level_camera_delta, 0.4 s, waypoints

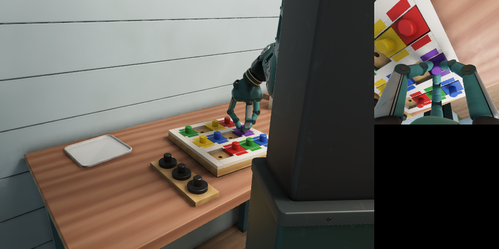R 188 356 869, -1 100 0, 87 1 -50, 16, tips 0 -17 151, 14 8 151, -14 8 151. Base. Camera 411, 0 37 93, 100 0 0

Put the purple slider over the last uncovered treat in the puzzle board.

R501498500500500500485t500506498i491494495m509494495 B500500500
